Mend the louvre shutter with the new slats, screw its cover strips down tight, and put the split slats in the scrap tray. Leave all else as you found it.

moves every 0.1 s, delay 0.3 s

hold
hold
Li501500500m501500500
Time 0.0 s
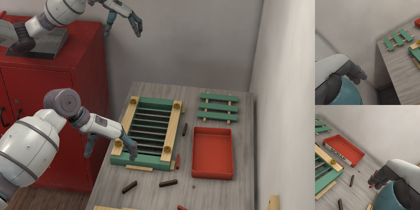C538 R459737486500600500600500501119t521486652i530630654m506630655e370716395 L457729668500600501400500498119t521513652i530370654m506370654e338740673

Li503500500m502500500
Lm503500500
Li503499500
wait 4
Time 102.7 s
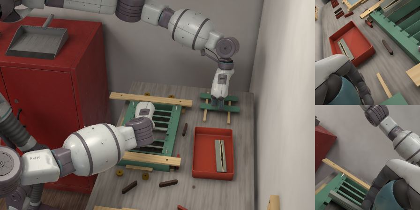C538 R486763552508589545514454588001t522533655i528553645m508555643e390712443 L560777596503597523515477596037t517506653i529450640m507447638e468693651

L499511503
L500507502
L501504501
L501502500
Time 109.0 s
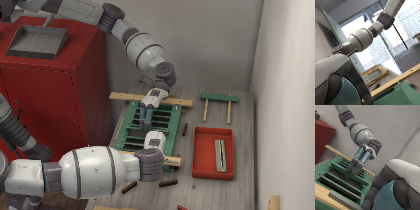C538 R497763511508593537524463590001t522533655i528553645m508555643e386703436 L484770550482581444517559579030t518498654i529448643m507447638e441725691

R538494517490527505500 L497501501
R537495516492527504500 L500501501501500502500
R535496516493526503500 L501502500501500503500
R534497514494525502500 L501502500501500503500
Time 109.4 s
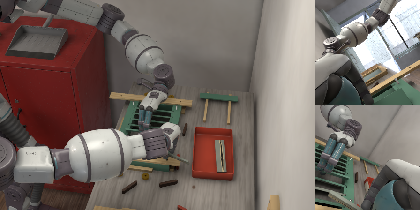C538 R511761517508597521555478580001t522533655i528553645m508555643e396692438 L483771550482581444517559579030t518498654i529448643m507447639e440725691

R535499514495526501500e528486521 L501502499500500502500
R536501514496527501500e527499525 L501503498
R537503515497528500500 L501504498
R539503514497529499500 L501504500
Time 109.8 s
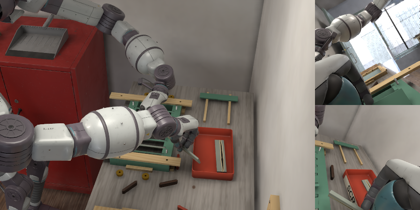C538 R525760522508599509581488557001t522533655i528553645m508555643e408681446 L483772550479581445516559580030t518498654i529448643m507447638e441725690

R538506514498529497500 L502505501500501500500
R536507513499528496500 L501504501
R531512511499524496500e522517534
R523520508499519497500e518517531
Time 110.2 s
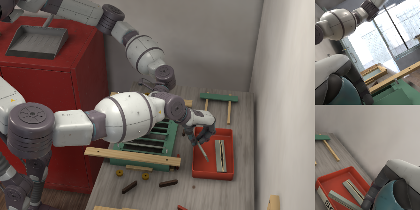C538 R540761528509600503597491523001t522533655i528553645m508555643e419685458 L483772550479581445515559580030t519498654i529448643m507448638e441725690

R515527505499512497500e511519524
R507534502499506498500e504521516
R502532500e501518510
R499525499e499513506
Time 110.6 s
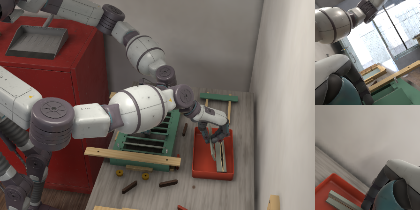C538 R551767532513599499599487493001t522533655i528553645m508555643e426692470 L484773551478581445516558580030t519498654i529448643m507448638e441726689

R500514499e499507503
hold
L500502499
hold
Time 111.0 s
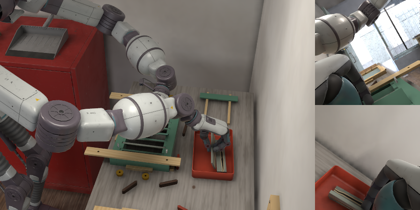C538 R552778533514599498598486490001t522533655i528553645m508555643e426697473 L484773551478581445516558580030t519498654i529448643m507448638e441725690

hold
Rt500496499i500502502m501505503
Rt501498499i499503502m501506504
Rt502498499i499504503
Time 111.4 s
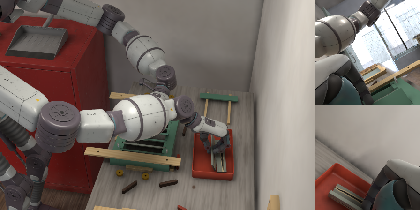C538 R552779533514599498598486490001t522533655i528553645m508555643e426698473 L484773551478581445516558580030t519498654i529448643m507448638e441726689

Rt502496499i499505502
Rt499494500i500503502m500500502
Rt498497500i500503502m499500501
Rt498502500m499500501
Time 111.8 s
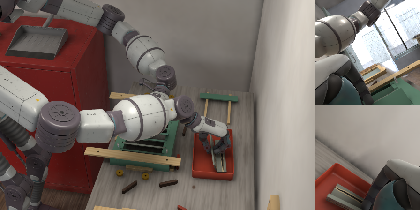C538 R552779533514599498598486490008t523531654i528556647m509561647e426698473 L484773551478581445516558580030t519498654i529448643m507448638e441726689

Rt499506500i500503502m499501502
Rt500506500i501503502
Rt500505500m499501501
Ri501502501
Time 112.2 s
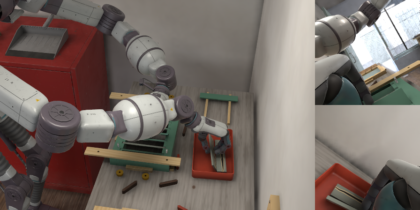C538 R552779533514599498598486490012t521528654i528559649m508562649e426698473 L484773551478581445516558580030t519498654i529448643m507448638e441726689

Rt500502500
Rm499500500
Ri501500500
Lt499503500i500501500m500501500
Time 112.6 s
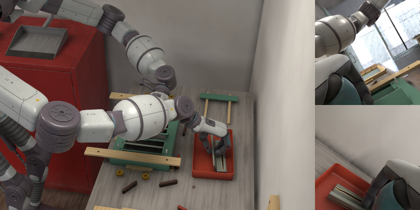C538 R552779533514599498598486490009t522533654i529562651m507563650e426698473 L484773551478581445516558580030t519498654i529448643m507448638e441726689

Lt499501501i500501500m500501500
Lt499498501i500501500m500500499
Lt499499501m500499500
Lt498505499
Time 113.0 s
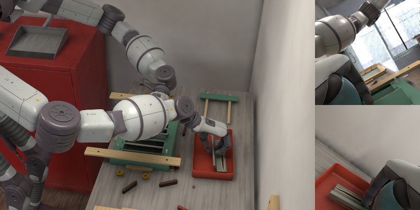C538 R552779532514599498598486490008t522534654i530562651m506563651e426698473 L484773551478581445516558580032t519500654i529448643m507448638e441726689

Lt498509498i500500499
hold
Lt500505498
Lt500505498
